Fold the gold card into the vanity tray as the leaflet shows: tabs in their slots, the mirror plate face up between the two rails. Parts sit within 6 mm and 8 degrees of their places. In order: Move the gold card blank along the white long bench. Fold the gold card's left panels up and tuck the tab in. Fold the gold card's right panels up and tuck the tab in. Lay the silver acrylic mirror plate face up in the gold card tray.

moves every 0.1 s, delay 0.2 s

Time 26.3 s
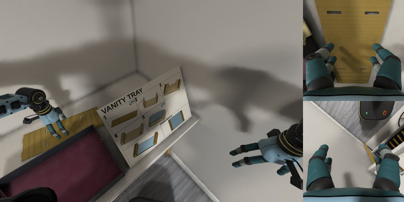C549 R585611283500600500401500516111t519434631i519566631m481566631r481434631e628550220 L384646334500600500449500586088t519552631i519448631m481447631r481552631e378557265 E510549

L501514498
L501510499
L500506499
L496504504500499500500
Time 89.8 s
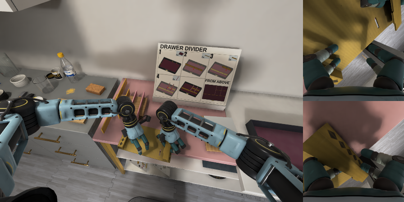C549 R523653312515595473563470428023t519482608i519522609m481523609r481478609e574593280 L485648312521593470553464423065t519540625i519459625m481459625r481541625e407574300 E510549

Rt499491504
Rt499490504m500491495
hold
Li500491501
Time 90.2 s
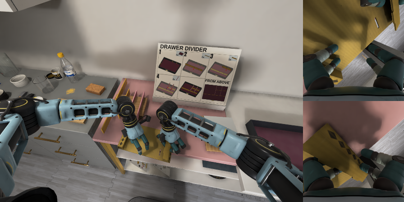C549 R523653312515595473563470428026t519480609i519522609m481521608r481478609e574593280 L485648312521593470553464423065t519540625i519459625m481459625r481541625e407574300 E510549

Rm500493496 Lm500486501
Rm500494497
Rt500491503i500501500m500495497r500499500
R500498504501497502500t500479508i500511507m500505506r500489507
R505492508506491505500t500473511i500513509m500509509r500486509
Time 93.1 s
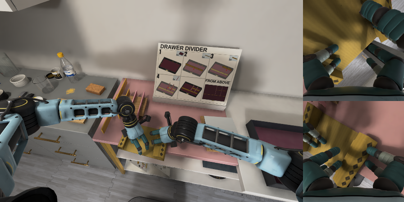C549 R512645321470590533592518534054t519465618i519535617m481536618r481464618e596589270 L485648312521593470553464424065t519540625i519459625m481460625r481541625e407574299 E510549

R500507500505492485500i500500501
R499507500504495484500i500501501r500501500
R499506501503498487500 Li500492502m500484501
R499504501
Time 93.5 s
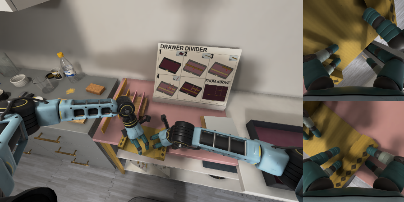C549 R513647321480591537589501546053t519465618i519535617m481536618r481464618e593589273 L485648312521593470553464424065t519540625i519459625m481460625r481541625e407574299 E510549

hold
hold
Li500492501
hold
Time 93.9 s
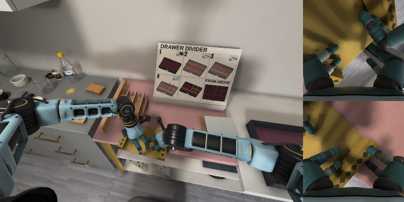C549 R513648321488591540588492546054t519465618i519535618m481536618r481464618e591589275 L486648312521593470553464424065t519540625i519459625m481460625r481541625e407574299 E510549

Rt500502499i500498499m500498499 Lm500483500
R501503501503500499500i500497499m500496499r500504499
R502506503510501497500t500509497i500486496m500486496r500514496
R502506504512500497500t500515495i500477492m500477492r500524491
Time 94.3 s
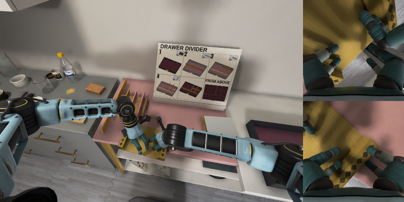C549 R513648321489590541588490546051t519466617i519534617m481533617r481465618e591589275 L486648312521593470553464424065t519540625i519459625m481460625r481541625e407574299 E510549

R501505503509498497500t500517493i500473488m500474488r500528487
R500504502505497498500t500510496i500483492m500479490r500522490
R499503501t500493500i500512501m500503497r500496497 Lm500483500
Rm500504497r500495497
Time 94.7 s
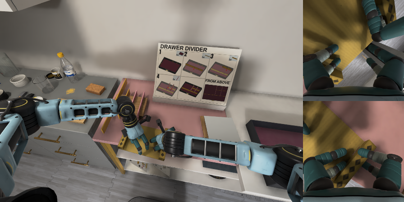C549 R513649322491586550587483546010t519483611i519509608m481525615r481475615e591590274 L486648312521593470553464424065t519540625i519459625m481460625r481541625e407574299 E510549

Rm500504496r500495496
Rt500496500
Ri500505501
Ri500504501
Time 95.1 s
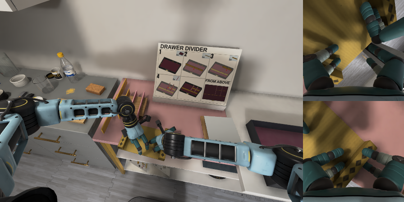C549 R513650322491586550587482546038t519472612i519527612m481528612r481472612e591590274 L486648312521593470553464424065t519540625i519459625m481460625r481541625e407574299 E510549

Rm500502499 Li500493501
R499500501
Rr500497499
Lm500482500
Rm500503499
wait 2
R498501502498498500500
R498501502497496500500m500503500r500497500
R498502502497496499500
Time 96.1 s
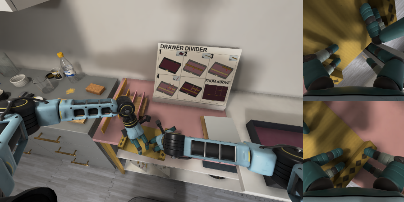C549 R513650322490586550586483547040t519472612i519528612m481528612r481472612e591590274 L485648312521593470553464424065t519540625i519459625m481460625r481541625e407574299 E510549

R498502502497496499500
R498503502
R498503502497498500500 Li500494502
R498504502497498499500m500504500
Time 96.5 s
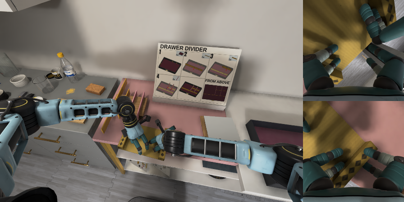C549 R513650322489587547585483550040t519472612i519528612m481528612r481471613e591589275 L485648312521593470553464424065t519540625i519458625m481459625r481541625e407574300 E510549

R498505502497499499500r500499498 Li500495502
hold
Rm500504501
Lm500483500
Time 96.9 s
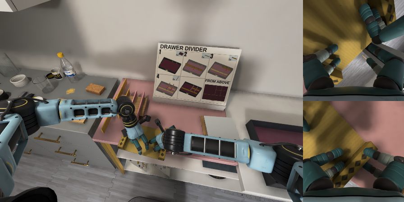C549 R513650322490588546585483551039t519472612i519528612m481528612r481471613e590589276 L485648312521593471553464424065t519540625i519458625m481459625r481541625e407574300 E510549

Rr500499498
Ri500503502 Li500496501
hold
R498502501t500497503i500507505m500507503r500496501
R498498501i500508505m500508503r500495501
R498489502i500508505 L498505499
R499477502r500496501 L498496499m500483500
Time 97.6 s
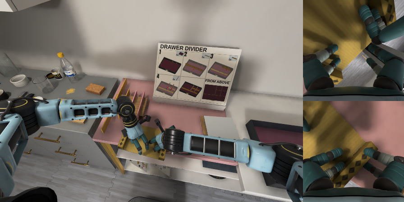C549 R513650322490588546584483551046t519469615i519531615m481532615r481470614e590589276 L486648312521593470553464424065t519540625i519459625m481459625r481541625e407574300 E510549

R502469500498500500500i500501500m500505501r500498501 L499487499i500497502
R509469495498502500500i500498498m500502500r500499501 L501482499497499498500m500485500
R522474487496505500500i500497498m500499499 L508479499498497498500i500502500m500497500
R538478480495509501500 L517480501498494497500i500504499m500511500
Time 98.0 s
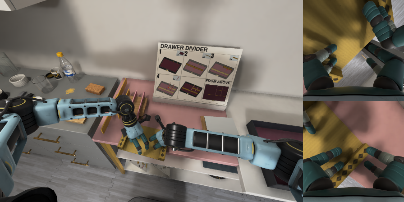C549 R515640320490589544585485551047t519469615i519533616m481533616r481469615e593585275 L486644311523592468553461425068t519540625i519456626m481444625r481541625e406573298 E510549

R550483475492512501500m500498499 L524482503498491496500m500514499
R556486473491513501500 L528485505497489495500m500512499
R558488472490514501500 L529487505497489495500i500501499e511499507
R558488471491514501500 L529488506498489495500
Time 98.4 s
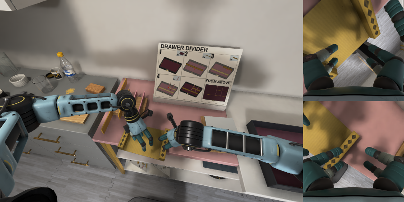C549 R528635314493592538590489542046t519469615i519532615m481531615r481469615e604581268 L492638312529590468558457431065t519540625i519459625m481456625r481541625e408572299 E510549

R558488471491514501500 L528488506498489495500
R558489471490514501500 L528488505498489494500
R558489471490514501500 L528489505498488494500
R558489471490514500500 L528490505498488495500
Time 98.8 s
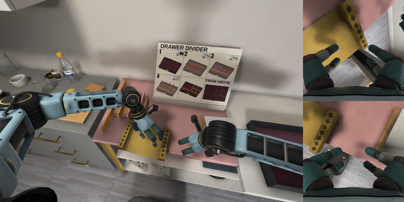C549 R548630305497595530596495528046t519469615i519532615m481531615r481469615e618573254 L502634315538588470564452440065t519540625i519459625m481459624r481541625e412572302 E510549

R558489471490514500500 L528489505498488495500
R558489471490514501500 L527489505498489495500
R558488472490514501500 L527489505498489494500
R558488471490514501500 L527489505498489494500
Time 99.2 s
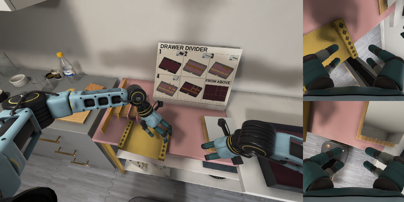C549 R570626294500598518599499511046t519469615i519532615m481531615r481469615e626563236 L513630317548584474569446451065t519540625i519459625m481459624r481541625e416573304 E510549

R552489474491513500500 L524490505498490495500
R541492479493510500500 L519492504499492496500
R527495487496507500500 L512495502499494498500
hold
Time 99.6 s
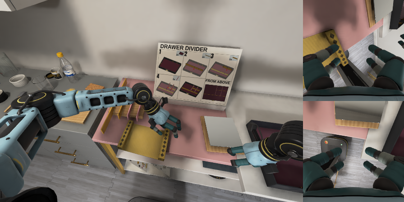C549 R587623286500600509600500497046t519469615i519532615m481531615r481469615e628553220 L521627319555581478571441460065t519540625i519459625m481459624r481541625e419574305 E510549

L501499500500499499500
R500499498
hold
hold
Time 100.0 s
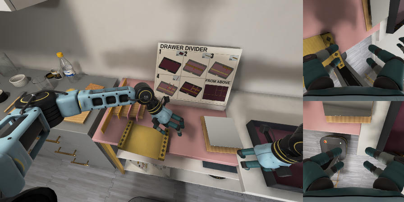C549 R589622285500600508600500495046t519469615i519532615m481531615r481469615e627551217 L523626320556580478571441462065t519540625i519459625m481459624r481541625e420574305 E510549

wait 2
L498500499
hold
R499499498 L498500499
L498500499
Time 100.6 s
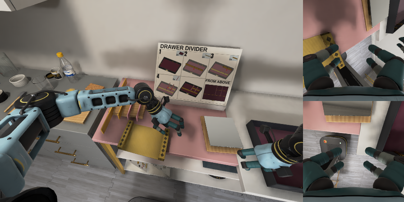C549 R589622285501600508600500495046t519469615i519532615m481531615r481469615e627551217 L522626320556580478571441462065t519540625i519459625m481459624r481541625e420574305 E510549

hold
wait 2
Lt500502501i500499501m500499501r500501500
Lt500508504i500493504m500493504r500507503
Lt500516506i500487506m500488506r500516506
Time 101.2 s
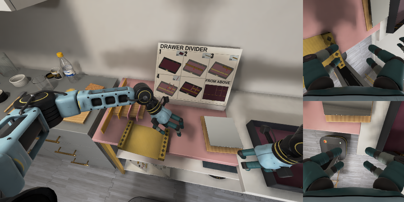C549 R589622285501600508600500495046t519469615i519532615m481531615r481469615e627551216 L522627320556580478571441462066t519542625i519459625m481458625r481541625e420574305 E510549

Lt500518506i500480506m500480506r500518506
Lt500515503i500481503m500481503r500515504
Lt500510501r500512501
hold
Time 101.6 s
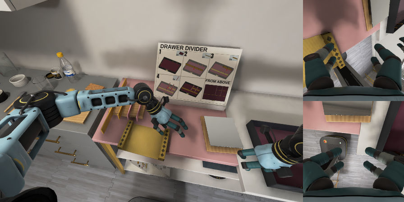C549 R589622285501600508600500495046t519469615i519532615m481531615r481469615e627551216 L522626320556580478571441462108t519562632i519438631m481438631r481560632e420574305 E510549

hold
Li500499500
L503500500500498499500t500489499i500512500m500513500r500488500
L509501501499496498500
L517502503498493497500t500490499i500511500m500512500
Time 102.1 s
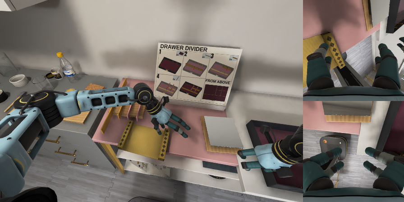C549 R589622285501600508600500495046t519469615i519532615m481531615r481469615e627551216 L522626320556580478571441462112t519565632i519434631m481434631r481566631e420574305 E510549

L525503504498490496500t500489499i500511499m500511499r500490499
L530504505498488495500t500488500i500511500m500512500r500490500
L532504506498487494500t500487500i500511500m500512500r500489500
L532504506498486494500t500487500i500512500m500513500r500489500
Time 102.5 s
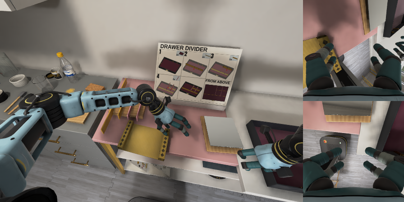C549 R589622285501600508600500495046t519469615i519532615m481531615r481469615e627551216 L529627321560578482572437469084t519550631i519449631m481450631r481551631e425576306 E510549

L532503506498486494500t500488500i500512500m500512500r500489500
L532504505497486493500t500489500i500512500m500512500r500489500
L532504506497486493500t500495500i500510500m500505500r500489500
L533505506498487493500t500496500i500505500m500505500r500495500
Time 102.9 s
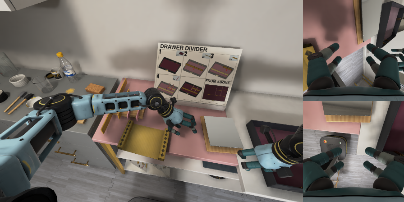C549 R589622285501600508600500495046t519469615i519532615m481531615r481469615e627551216 L542629324568573490571431484052t519533631i519464631m481466631r481537631e432579306 E510549

L533506506498487494500i500504500m500503500r500495500
L532509506498487494500t500497500i500504499m500505499r500496499
L530513506498486494500t500492499i500512498m500512498r500488498
L524515505499489495500t500499500i500501500m500501500r500498500
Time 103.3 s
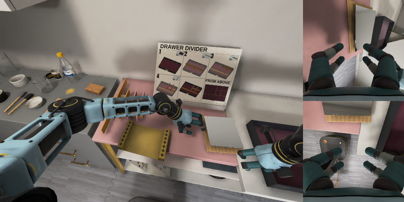C549 R589622285501600508600500495046t519469615i519532615m481531615r481469615e627551216 L553631326574568498567426497042t519529631i519471631m481471631r481530631e440583305 E510549

L514517502499493497500t500502500e515507495
L505514500
hold
Lr500501500
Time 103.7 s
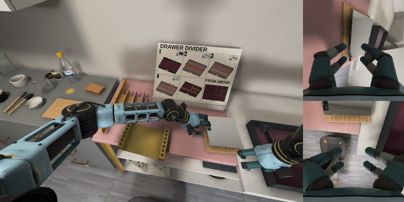C549 R589622285501600508600500495046t519469615i519532615m481531615r481469615e627551217 L560636328576565504564424504038t519527631i519473631m481473631r481527631e445586304 E510549

hold
hold
L510513498t500496500i500505500m500505500r500495500
L520524497
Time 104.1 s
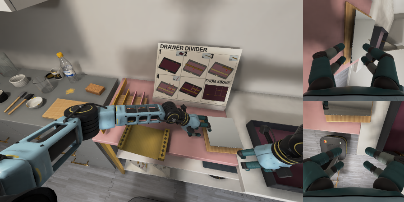C549 R589623285501600508600500495046t519469615i519532615m481531615r481469615e627551217 L560638328576564505564423505040t519529631i519472631m481472631r481528631e446586304 E510549

L528525495t500496500i500505500r500495500
L528517496t500496500i500505500m500505500r500495500
L521508497t500496500i500505500m500505500r500495500
L513502498t500496500i500505500r500495500
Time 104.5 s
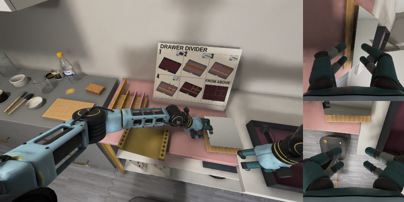C549 R589623285501600508600500495046t519469615i519532615m481531615r481469615e627551216 L567645327576564504564423505031t519524631i519477631m481476631r481523631e456589300 E510549

L506499499t500496500i500504500m500504500r500495500
L502497499t500496500i500504500m500504500r500495500
Lt500496500i500505500m500504500r500495500
L499495499501500500500t500496500i500505500m500504500r500495500
